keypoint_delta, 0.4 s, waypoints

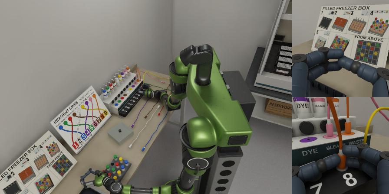R -141 1264 1563, -61 -1 79, 79 -5 61, 3, tips 0 -8 124, 12 11 131, -12 13 132. L -460 1168 636, -100 2 8, 8 7 99, 0, tips 0 5 128, 12 -4 131, -12 -4 131. Base. Camera 2121, -5 67 74, 100 7 0

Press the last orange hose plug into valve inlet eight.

R501499500482501486516499513t500485506i500508500m500506499 L500500500501500499501500499t500501500i500501500m500501500 B500500500
